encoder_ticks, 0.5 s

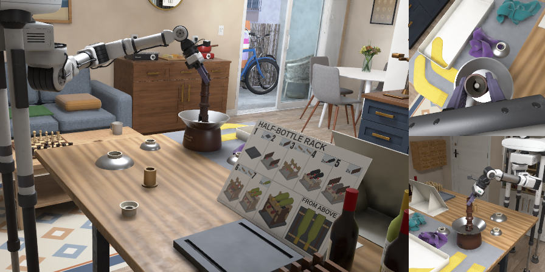R joints -46 95 74 79 81 73 12, 905 -17 306, 40 -41 -82, -72 -70 0, 36. Torso joints 664. Base. Camera -160 -1459 598, 57 77 -29, 81 -58 7
1519,3126,2889,2949,2969,2873,2188,36,664,0,0,2048

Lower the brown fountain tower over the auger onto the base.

1522,3129,2889,2943,2966,2878,2189,23,664,0,0,2048
